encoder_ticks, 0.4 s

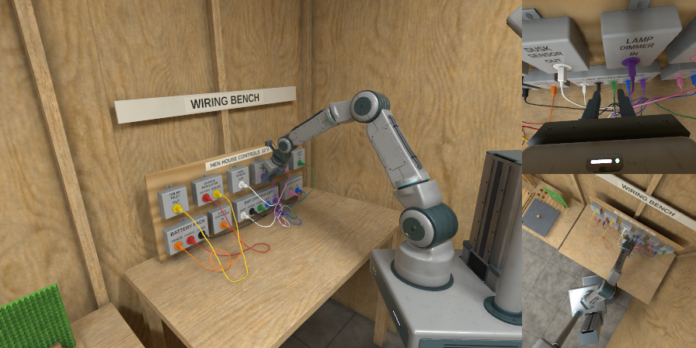R joints 60 31 20 92 -19 24 10, 540 -464 229, 44 -37 -82, -64 -77 0, 31. Torso joints 521. Base. Camera 451 763 658, 9 -95 -31, -100 -8 -5
2725,2401,2281,3093,1831,2326,2160,31,521,0,0,2048

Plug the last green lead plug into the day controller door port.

2803,2251,2344,3190,1911,2375,2103,31,521,0,0,2048
